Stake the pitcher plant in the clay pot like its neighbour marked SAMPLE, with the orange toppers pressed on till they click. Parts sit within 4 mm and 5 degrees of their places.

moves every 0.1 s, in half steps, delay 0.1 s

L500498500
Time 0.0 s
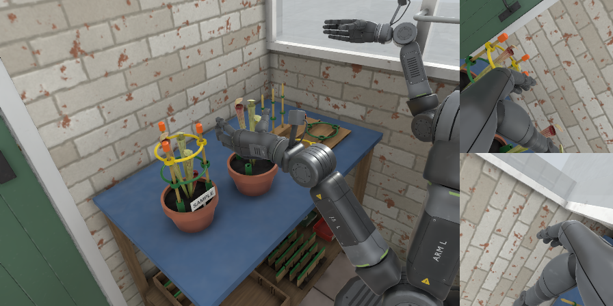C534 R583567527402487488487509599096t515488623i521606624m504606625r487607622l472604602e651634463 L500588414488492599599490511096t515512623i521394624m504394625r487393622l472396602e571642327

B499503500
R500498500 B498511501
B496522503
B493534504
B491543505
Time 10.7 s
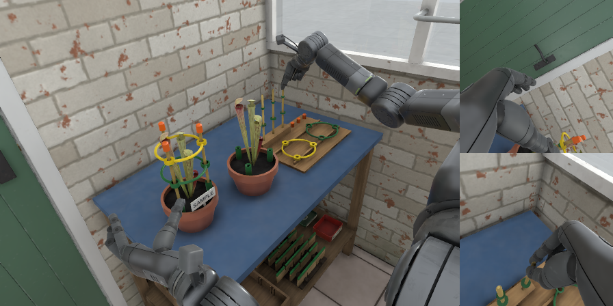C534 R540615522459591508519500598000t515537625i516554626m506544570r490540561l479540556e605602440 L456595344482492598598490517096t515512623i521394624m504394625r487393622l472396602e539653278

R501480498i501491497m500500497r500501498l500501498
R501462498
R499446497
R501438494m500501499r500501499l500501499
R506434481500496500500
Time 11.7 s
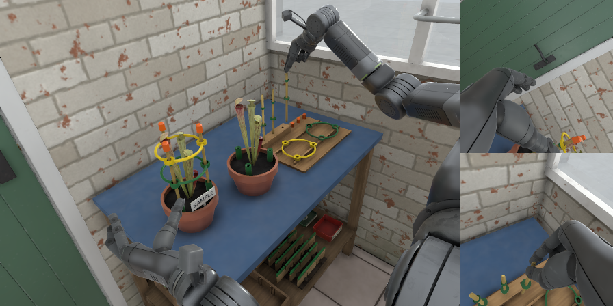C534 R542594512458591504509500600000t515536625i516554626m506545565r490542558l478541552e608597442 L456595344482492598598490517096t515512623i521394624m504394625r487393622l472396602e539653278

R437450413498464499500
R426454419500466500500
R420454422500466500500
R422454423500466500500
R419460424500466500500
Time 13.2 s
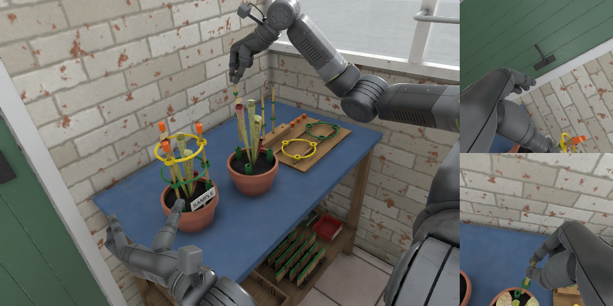C534 R495581460465591478448500585000t515536625i516554626m506545565r490542558l478541552e580592432 L456595344482492598598490517096t515512623i521394624m504394625r487393622l472396602e539653278

hold
R503498499
hold
hold
hold
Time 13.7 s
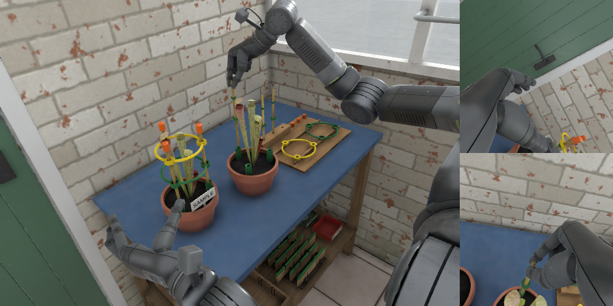C534 R494583458465591478447500585000t515536625i516554626m506545565r490542558l478541552e580593432 L456595344482492598598490517096t515512623i521394624m504394625r487393622l472396602e539653278

hold
R504496500
hold
hold
hold
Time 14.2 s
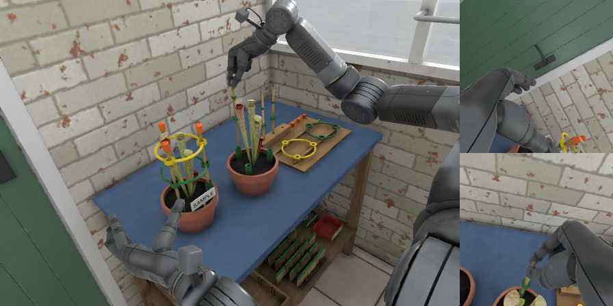C534 R494583458465591478447500585000t515536625i516554626m506545565r490542558l478541552e581593432 L456595344482492598598490517096t515512623i521394624m504394625r487393622l472396602e539653278

R503506499501500503500
R503512499502500505500
R503518499
R501520498t502509497r499501499
R501526498
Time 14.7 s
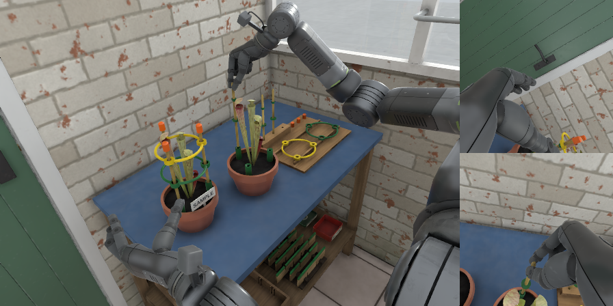C534 R495585458463590478447498585000t515536625i516554626m506545565r490542558l478541552e582595432 L456595344482492598598490517096t515512623i521394624m504394625r487393622l472396602e539653278

R501532498
R503536499
R503534499
R503530499
R501520498
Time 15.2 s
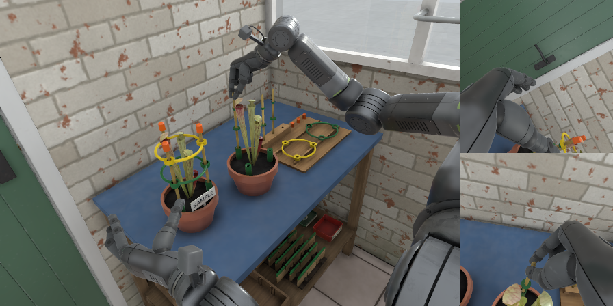C534 R495593458463590478447498585000t515536625i516554626m506545565r490542557l478541552e584601431 L456595344482492598598490517096t515512623i521394624m504394625r487393622l472396602e539653278

R501510498
hold
hold
hold
Rt501505499i501496499
Rt500501500i500499500
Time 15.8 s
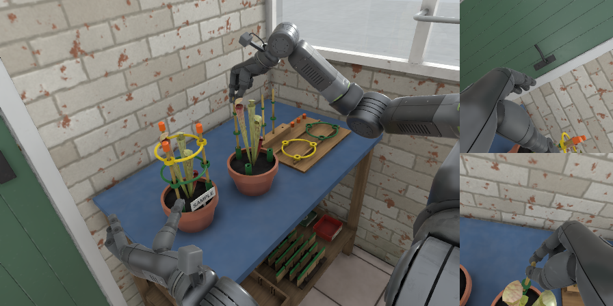C534 R494596458463590478447498585000t515536625i516554626m506545565r490542557l478541552e585603431 L456595344482492598598490517096t515512623i521394624m504394625r487393622l472396602e539653278

Rt500499500i500501500
Rt500498500i500501500
Rt500498500i499502500
Rt500498500i499505500
Rt500494499i498514499m500499503r500500502l500500502
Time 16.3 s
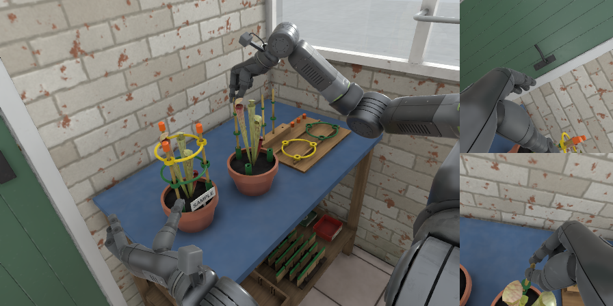C534 R495596458463590478447498585002t515533625i516554626m506545565r490542557l478541552e585603431 L456595344482492598598490517096t515512623i521394624m504394625r487393622l472396602e539653278

Rt500494499i498516498m500499506r500500504
Rt500497499i499507498m500500504r500499503l501497504
Rt500501500i500500499m500500502r500499502l500499503
Rt500503500m500500502r500498504l500500503
Ri500497500l500500503
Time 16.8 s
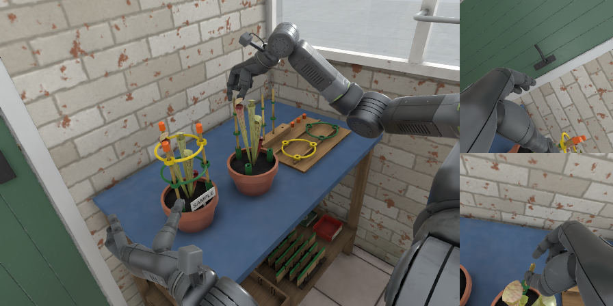C534 R495596458463590478447498585011t515529624i515565625m506544570r490541561l478540556e585603431 L456595344482492598598490517096t515512623i521394624m504394625r487393622l472396602e539653278

R503488499m500500502r500499503l501500502
R503472499m500500502r500500502
R502450501m500500502r500500502l501500501
R503432502500502500500m500500502
R520438518500510500500l500499501
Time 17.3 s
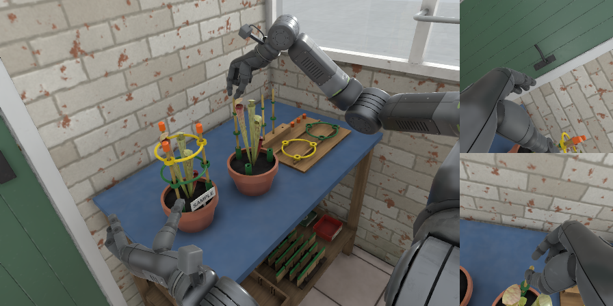C534 R495590458463590478447498585008t515530624i515563625m507543573r490540566l479540559e583600431 L456595344482492598598490517096t515512623i521394624m504394625r487393622l472396602e539653278

R545460546500522500500
R567490573500532500500
R578506586500538500500
R580514587498540499500
R578518586498540499500
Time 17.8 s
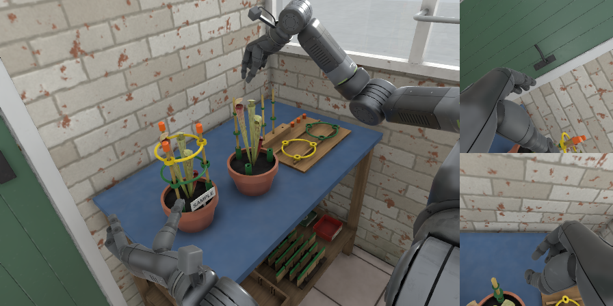C534 R507585473459590487467499594008t515531624i515563625m507543574r490540566l478539560e587596435 L456595344482492598598490517096t515512623i521394624m504394625r487393622l472396602e539653278

R576518585500540500500
R578518586500540500500e543502518
R577518587500540500500e541498517
R576518585498538499500
R570526579499536497500
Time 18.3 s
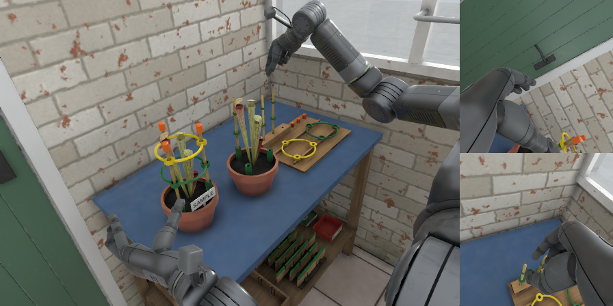C534 R525590495457590500500500600008t515531624i515563625m507543574r490540566l478539560e598597439 L456595344482492598598490517096t515512623i521394624m504394625r487393622l472396602e539653278

R559538566501530498500
R542554547501522498500
R523564525500512500500
R511560509500506500500
R504550500
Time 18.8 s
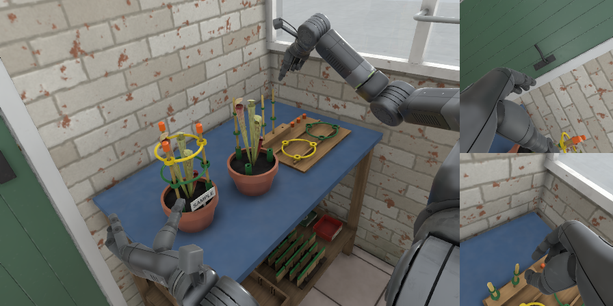C534 R536602508458591507519501598008t515531624i515563625m507543574r490540566l478539560e604600440 L456595344482492598598490517096t515512623i521394624m504394625r487393622l472396602e539653278

R501530498
R499514497
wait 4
R499496497
hold
hold
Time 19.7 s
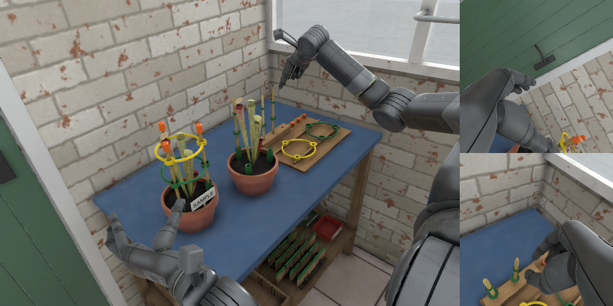C534 R536607508458591508520501598008t515531624i515563625m507543574r490540566l478539560e605605439 L456595344482492598598490517096t515512623i521394624m504394625r487393622l472396602e539653278

hold
R489508507
R479520513502500501500
R473528515
R475528511
R477524508
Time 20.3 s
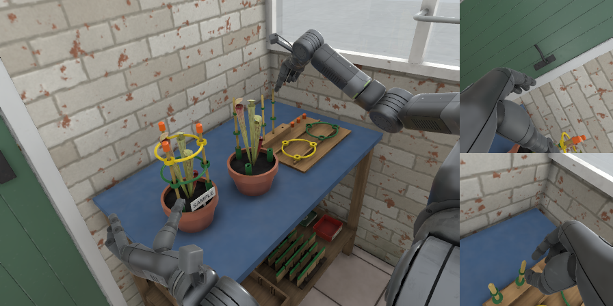C534 R532611510458590508519500598008t515531624i515563625m507543574r490540566l478539560e603605438 L456595344482492598598490517096t515512623i521394624m504394625r487393622l472396602e539653278

R484520505
R491512500
R497504498
hold
hold
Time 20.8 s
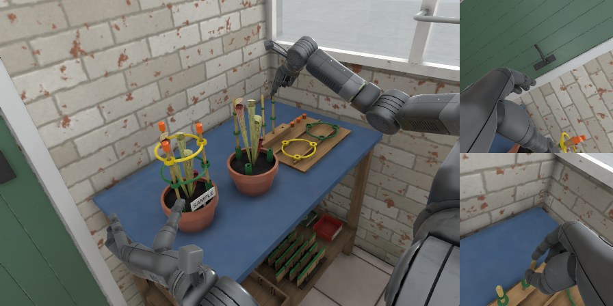C534 R529615511458590508520500598008t515531624i515563625m507543574r490540566l478539560e600605437 L456595344482492598598490517096t515512623i521394624m504394625r487393622l472396602e539653278

hold
R503496499
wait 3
Rt500502500i500499500
Rt500504500i500497500
Rt500504500i500496500
Rt500504500
Rt500504500i501496500
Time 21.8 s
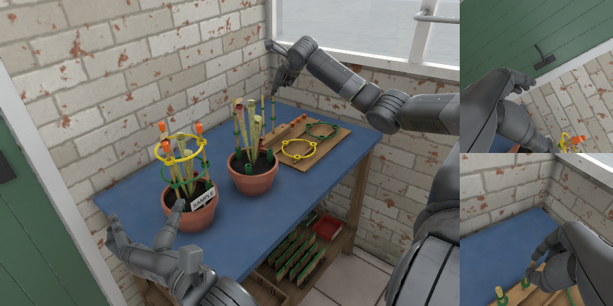C534 R529615512458590508520500598004t515534624i516560625m507544574r490540566l478539560e601605437 L456595344482492598598490517096t515512623i521394624m504394625r487393622l472396602e539653278

Rt500504500i501496500
Rt500504500
Rt500501499i500499499
Rt500505498i500495498m500500498r500501498l501500498
Rt501506498i501494498m500500497r500500497
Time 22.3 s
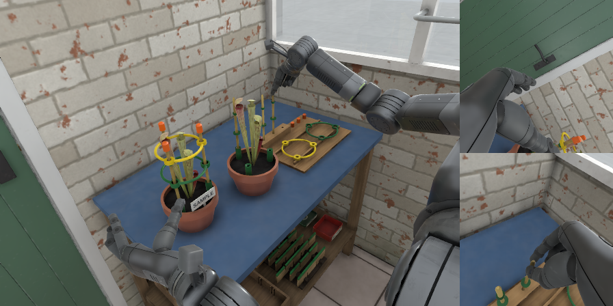C534 R529615512458590508520500598000t515537625i516557626m507544574r490540566l478539560e601605437 L456595344482492598598490517096t515512623i521394624m504394625r487393622l472396602e539653278

Rm500500497l501500497
Rm500500497r500500497
Rm500500497r500500497l501500497
Rt500506498i500494498m500500497r500500497
Rm500500497r500500497l500501498
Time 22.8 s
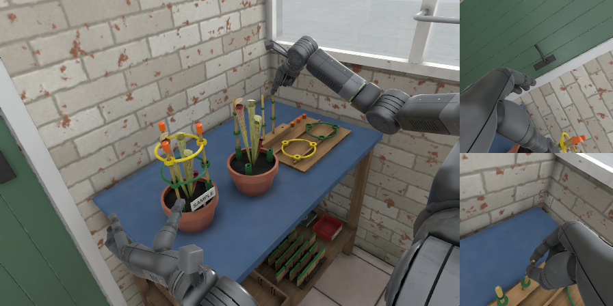C534 R529615512458590508520500598000t515538624i517557625m507544569r490540562l479539556e601605437 L456595344482492598598490517096t515512623i521394624m504394625r487393622l472396602e539653278

hold
R501488498i501494498m500500497r500501498l500501498
R501472498
R501454498
R499442497
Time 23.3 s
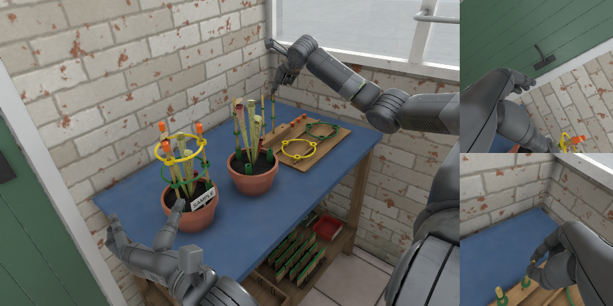C534 R530613512458590508520500598000t515538624i516557625m507544565r490540559l479540553e600604437 L456595344482492598598490517096t515512623i521394624m504394625r487393622l472396602e539653278

R504436489500496500500t501506498m500501499r500501499l500501499
R509432475501490498500e511476513
R518436455501480498500
R522442437500468500500
R520452424500462500500
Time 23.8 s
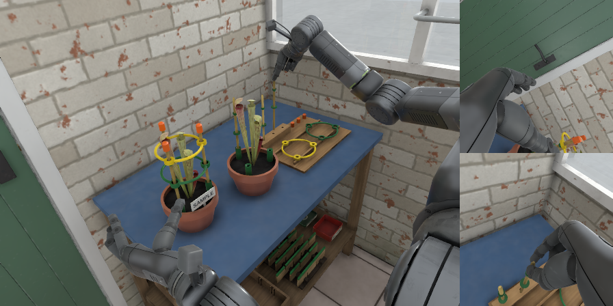C534 R531599508458591506514499599000t515538624i516557625m507545564r490541557l478541552e601599440 L456595344482492598598490517096t515512623i521394624m504394625r487393622l472396602e539653278

R512456422502460501500
R502462423500458500500
R496464426500458500500
R490468428498458499500
R487468430500460500500
